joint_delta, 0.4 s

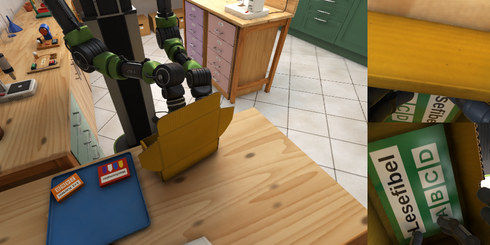R joints -38 19 77 -21 -72 -140, 518 80 868, -15 -2 -99, -99 2 15, 125, tips 0 -80 142, 12 59 147, -12 64 147. L joints -1 -6 95 8 -46 -159, 513 150 817, 9 -36 -93, 97 25 0, 30, tips 0 23 145, 12 -24 146, -12 -23 147. Torso joints 698. Base. Camera 994 -71 1407, -68 26 -69, 39 92 -5

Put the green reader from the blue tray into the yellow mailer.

R567426655501462397502t500503502i500513500m500508500 L504497515502490496499t500500500i500501501m500500500 B500500500
